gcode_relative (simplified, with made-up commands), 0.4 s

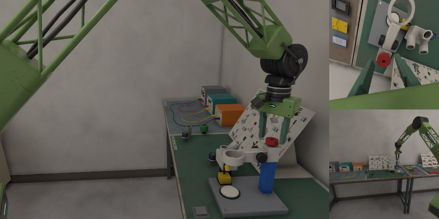R 911 -191 210, 0 0 -100, -11 99 0, 53. Base. Camera 307 -531 498, 51 81 -29, 84 -53 -2

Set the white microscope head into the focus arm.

G91 G1 X-10.1 Y65.1 Z19.1 A0.0 B-0.1 C21.2 S73.8
